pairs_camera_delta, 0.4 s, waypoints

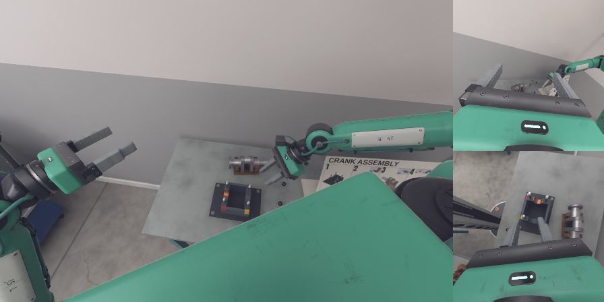R 136 85 631, -58 58 57, -23 -79 57, 40. L -237 -25 396, 64 -55 54, 76 32 -57, 110. Base. Head -22 54. Camera 824, 0 -59 -81

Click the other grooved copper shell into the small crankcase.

R: position x=+0 y=+0 z=+0 | L: position x=+0 y=+0 z=+0 rotation rx=+0.1 ry=+0.0 rz=+0.0 | base forward=+4 left=+18 turn_left=-7.9 | head pan=-0.1 tilt=+0.0
